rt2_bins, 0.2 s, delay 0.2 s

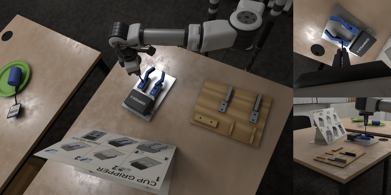R 678 -402 145, 0 0 -100, 91 42 1, 4. Camera 1023 -122 821, -32 -28 -90, -25 94 -21

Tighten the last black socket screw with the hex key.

0 128 128 128 128 128 128 180
